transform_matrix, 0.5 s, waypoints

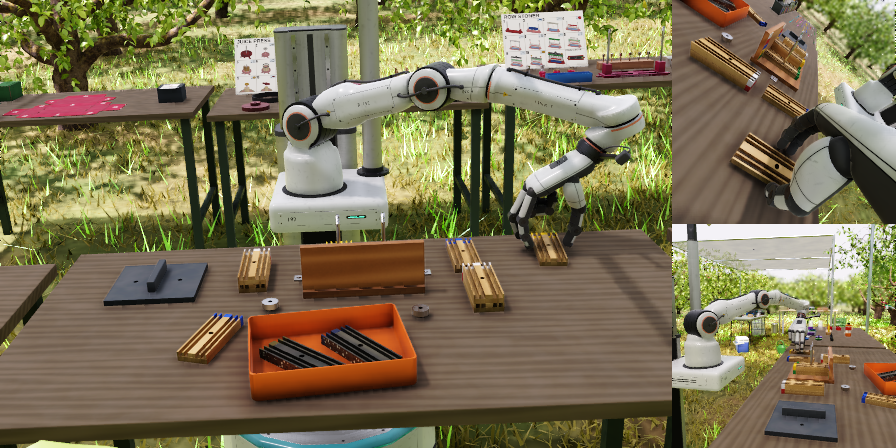R 433 523 32, 0 0 -100, -8 -100 0, 61, tips 22 27 176, 34 110 178, 9 110 177, -14 57 93, -30 55 84. Base. Camera 2033 118 667, -94 -3 -34, -2 100 -5
matrix: 0.996 -0.084 0.003 0.433 -0.084 -0.996 -0.004 0.523 0.003 0.004 -1.000 0.032; gripper: 0.061; thumb: 0.022 0.027 0.176; index: 0.034 0.110 0.178; middle: 0.009 0.110 0.177; ring: -0.014 0.057 0.093; little: -0.030 0.055 0.084
base: 0.000 0.000 0.000

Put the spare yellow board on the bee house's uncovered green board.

matrix: 0.996 -0.084 0.004 0.433 -0.084 -0.996 -0.001 0.524 0.004 0.000 -1.000 0.022; gripper: 0.055; thumb: 0.022 0.027 0.177; index: 0.033 0.100 0.179; middle: 0.009 0.102 0.178; ring: -0.014 0.057 0.094
